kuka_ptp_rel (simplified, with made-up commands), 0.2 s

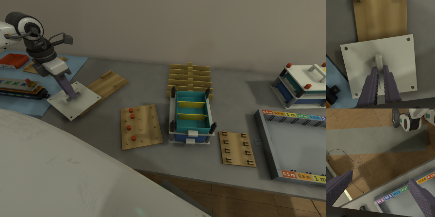R joints 139 88 -116 116 -78 109 -132, 329 -425 218, 0 0 -100, 30 95 0, 128. L joints 111 98 -116 99 -94 85 -5, 330 561 55, 0 0 -100, -13 -99 0, 12. Torso joints 332. Base. Head 29 52. Camera 136 36 495, 54 30 -78, 48 -88 0

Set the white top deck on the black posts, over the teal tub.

L: PTP_REL {A1 3.71, A2 0.30, A3 1.32, A4 0.93, A5 0.21, A6 5.08, A7 0.32}
L: GRIP(0.0)
